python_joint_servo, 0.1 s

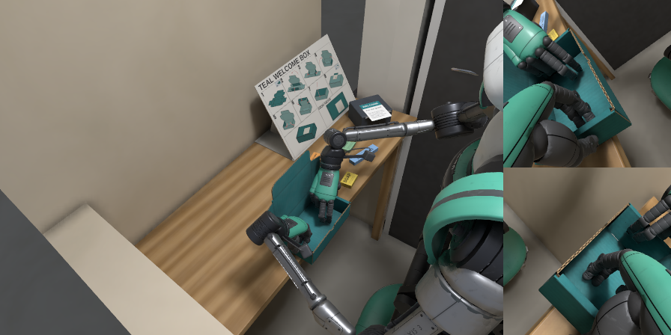R joints 28 29 -45 95 67 -78 -59, 384 -57 21, -1 -8 -100, -15 99 -8, 71, tips 15 4 124, 24 90 125, 6 90 125, -10 40 66, -22 39 60. L joints 18 28 -23 98 64 -89 -69, 396 130 44, 0 4 -100, 10 99 4, 14, tips 15 -43 123, 23 -72 125, 6 -72 124, -10 -42 60, -22 -40 55. Torso joints 330. Base. Camera 108 590 910, 47 -54 -70, -82 -55 -13
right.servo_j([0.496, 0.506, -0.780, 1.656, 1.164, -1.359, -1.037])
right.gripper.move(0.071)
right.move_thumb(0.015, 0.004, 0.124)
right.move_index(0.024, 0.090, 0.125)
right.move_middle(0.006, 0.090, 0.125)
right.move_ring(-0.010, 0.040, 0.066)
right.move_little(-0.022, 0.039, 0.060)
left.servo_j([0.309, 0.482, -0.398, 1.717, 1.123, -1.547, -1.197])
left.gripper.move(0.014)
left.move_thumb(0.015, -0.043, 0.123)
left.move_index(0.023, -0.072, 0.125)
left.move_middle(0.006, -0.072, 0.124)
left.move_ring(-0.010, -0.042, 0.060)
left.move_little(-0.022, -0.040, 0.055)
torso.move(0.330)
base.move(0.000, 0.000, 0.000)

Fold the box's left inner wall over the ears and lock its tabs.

right.servo_j([0.501, 0.498, -0.798, 1.631, 1.143, -1.367, -1.032])
right.gripper.move(0.072)
right.move_index(0.023, 0.089, 0.126)
right.move_middle(0.007, 0.093, 0.127)
right.move_little(-0.021, 0.039, 0.060)
left.servo_j([0.305, 0.478, -0.417, 1.739, 1.086, -1.526, -1.185])
left.gripper.move(0.015)
left.move_thumb(0.015, -0.042, 0.123)
left.move_index(0.023, -0.073, 0.125)
left.move_middle(0.006, -0.073, 0.124)
left.move_ring(-0.010, -0.041, 0.060)
left.move_little(-0.021, -0.040, 0.055)
